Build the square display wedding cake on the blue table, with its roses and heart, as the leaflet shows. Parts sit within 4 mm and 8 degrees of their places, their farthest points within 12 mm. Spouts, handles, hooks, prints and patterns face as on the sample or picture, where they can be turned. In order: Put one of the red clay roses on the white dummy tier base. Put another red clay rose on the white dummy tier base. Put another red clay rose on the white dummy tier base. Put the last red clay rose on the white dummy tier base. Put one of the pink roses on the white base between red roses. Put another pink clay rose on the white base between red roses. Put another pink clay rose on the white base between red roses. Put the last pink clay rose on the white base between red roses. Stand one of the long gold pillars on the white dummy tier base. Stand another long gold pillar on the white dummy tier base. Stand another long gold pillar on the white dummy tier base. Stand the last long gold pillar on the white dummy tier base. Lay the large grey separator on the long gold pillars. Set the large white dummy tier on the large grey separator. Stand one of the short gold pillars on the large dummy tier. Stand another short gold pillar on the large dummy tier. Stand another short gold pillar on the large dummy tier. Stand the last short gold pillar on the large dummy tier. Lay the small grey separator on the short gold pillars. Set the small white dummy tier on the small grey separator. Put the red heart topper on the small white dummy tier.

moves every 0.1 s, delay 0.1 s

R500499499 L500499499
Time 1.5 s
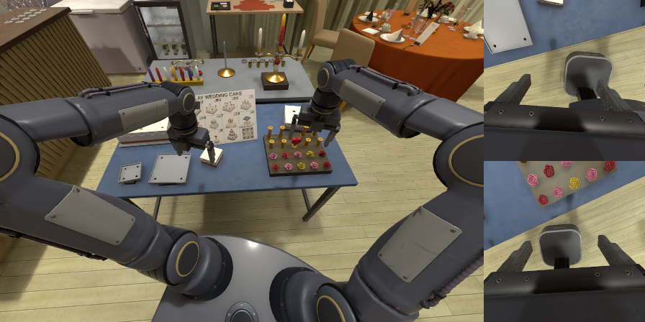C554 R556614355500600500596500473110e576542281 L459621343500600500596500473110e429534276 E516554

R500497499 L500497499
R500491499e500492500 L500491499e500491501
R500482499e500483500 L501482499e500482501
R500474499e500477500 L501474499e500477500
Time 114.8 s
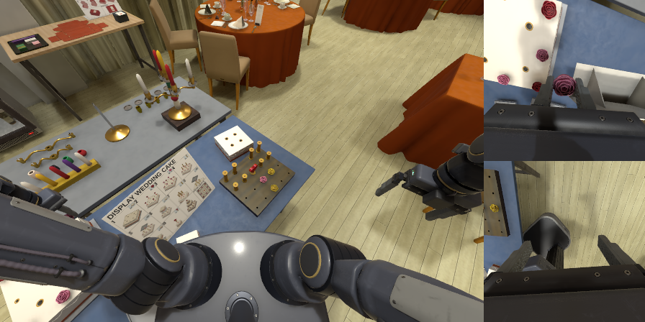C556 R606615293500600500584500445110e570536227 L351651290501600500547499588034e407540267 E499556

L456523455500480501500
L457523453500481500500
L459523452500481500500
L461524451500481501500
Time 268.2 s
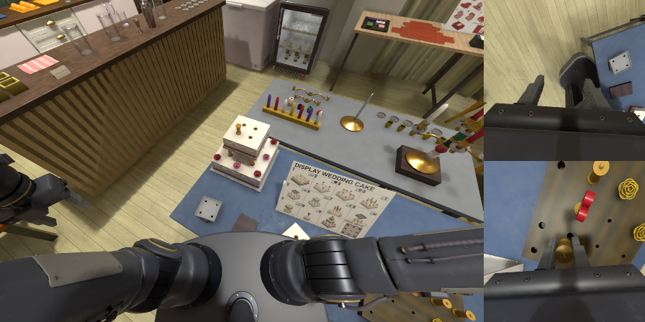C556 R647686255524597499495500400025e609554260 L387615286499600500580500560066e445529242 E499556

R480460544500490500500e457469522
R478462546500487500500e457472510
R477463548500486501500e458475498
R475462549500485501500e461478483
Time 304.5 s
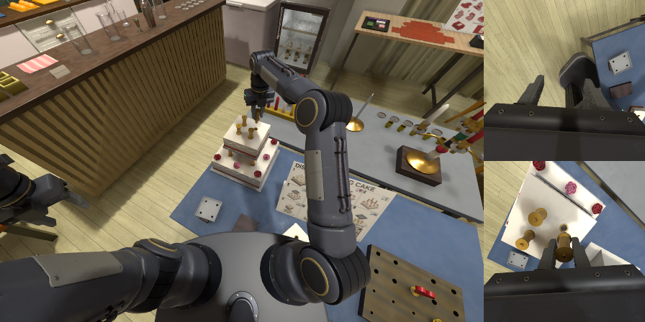C556 R515634399500600500597500523025e543565326 L387615286500600500580500560066e446529241 E499556

R500523499
R500521499
R501515499
R501510499
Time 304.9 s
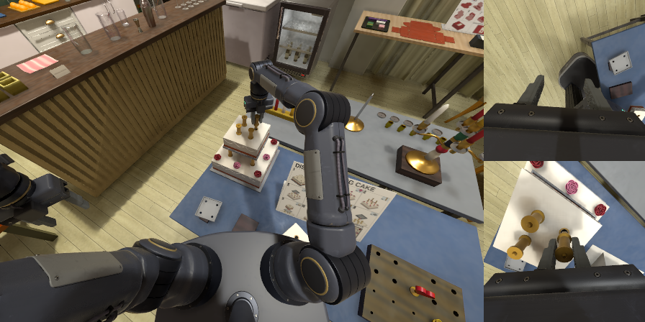C556 R515642399500600500597500523025e543567327 L387615286500600500580500560066e446529241 E499556

R501509499
R501510499
R501512499
R501511499
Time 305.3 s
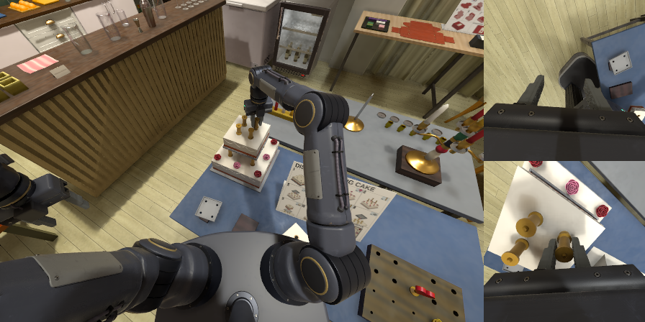C556 R515646399500600500597500523025e543568328 L387615286500600500580500560066e446529241 E499556

R501508499
R501505499
hold
hold
R501501499
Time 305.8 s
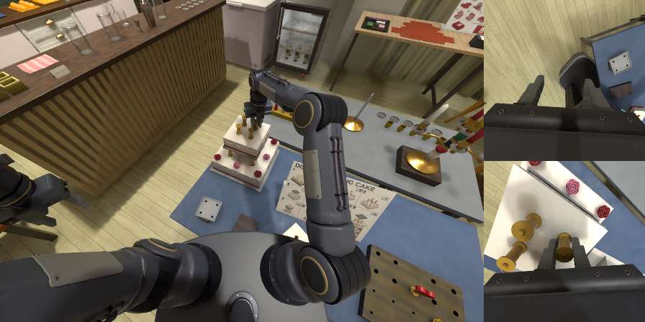C556 R515648399500600500597500523025e543569329 L387615286500600500580500560066e446529242 E499556

R501500499500500500517
hold
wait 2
R501497499
R501490499
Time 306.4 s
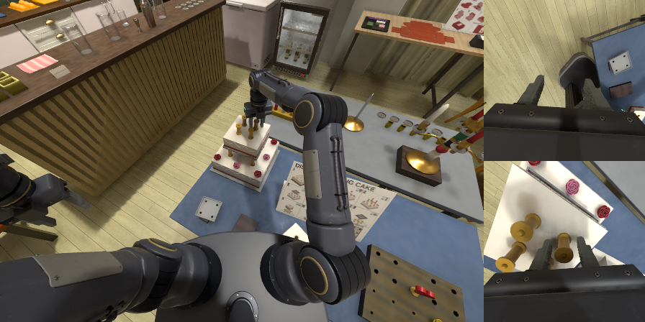C556 R515649399500600500597500523042e543569329 L387615286500600500580500560066e446529241 E499556

R500481499
R500473498
R500470496
R497472484500498500500
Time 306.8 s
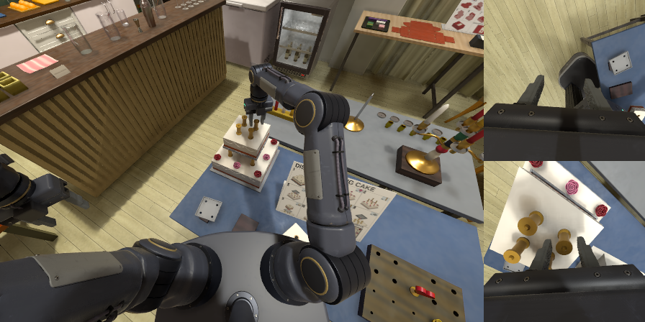C556 R515642399500600500597500523042e543567327 L387615286500600500580500560066e446529241 E499556

R492479470501494500500
R486491457503489501500
R483504451504485501500
R480513449503483501500
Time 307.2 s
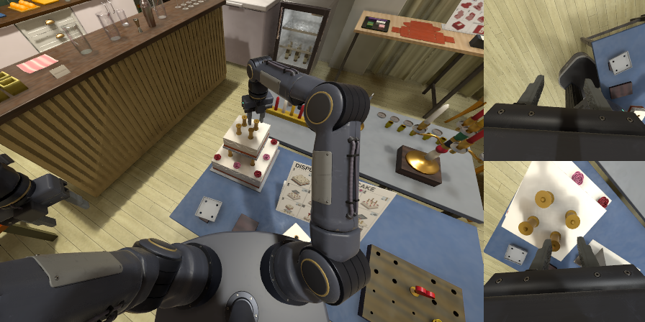C556 R512634389499600502595500530042e545555319 L387615286500600500580500560066e446529241 E499556

R478518450503482502540
R477520453503483502540
R475522453503483503540
R474525456503483503540
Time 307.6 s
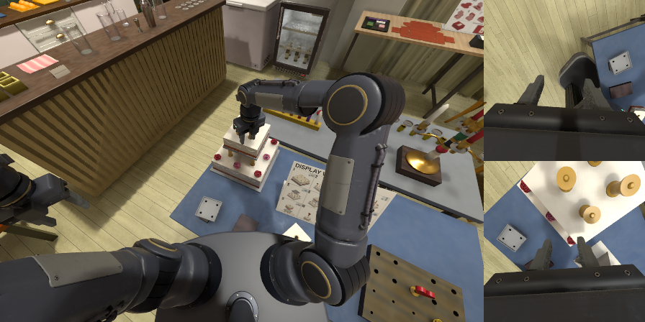C556 R503641369496600507585500553042e548546309 L387615286500600500580500560066e446529241 E499556

R472529459503484503540
R473533463503485502540
R474537466502486502531
R475540470502487502500
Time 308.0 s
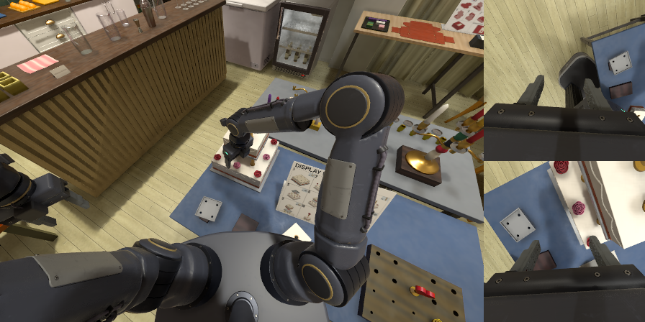C556 R492653352491599510570500571082e544545308 L387615286500600500580500560066e446529242 E499556

R475541472502488503500
R474542472501488503500
R473542473501488503500
R472542474502488503500
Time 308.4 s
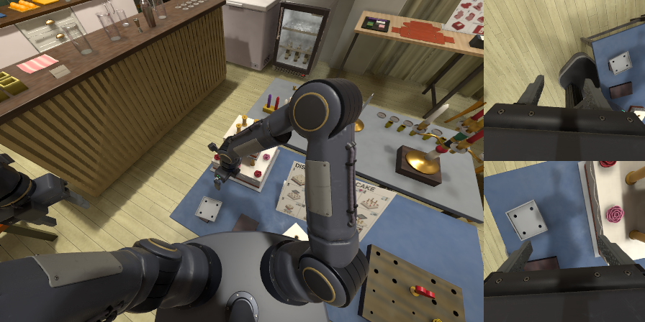C556 R481670341486598510557500582110e532551312 L387615286500600500580500560066e446529242 E499556

R472541475502488503500
R471542475501488503500
R472541477501489503500
R475536480501491502500
